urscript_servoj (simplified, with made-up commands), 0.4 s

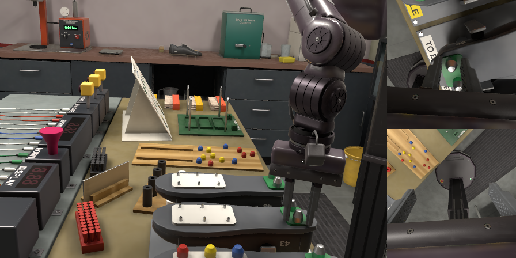R joints 148 11 -101 98 -84 55 174, 376 23 589, 0 0 -100, 0 -100 0, 110. L joints -45 101 -90 77 48 16 -145, -65 691 152, 0 0 -100, 95 30 0, 27. Torso joints 937. Base. Camera -238 1269 487, 54 -78 -32, -81 -58 5
right: servoj([2.5770, 0.2003, -1.7628, 1.7041, -1.4660, 0.9682, 3.0335])
right: rq_move(0)
left: servoj([-0.7878, 1.7558, -1.5725, 1.3356, 0.8433, 0.2778, -2.5240])
left: rq_move(192)
set_torso([0.937])
set_base([0.000, 0.000, 0.0000])

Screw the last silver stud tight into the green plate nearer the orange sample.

left: servoj([-0.6727, 1.7644, -1.6538, 1.3489, 0.8072, 0.2952, -1.6931])
set_base([0.000, 0.000, 0.0002])
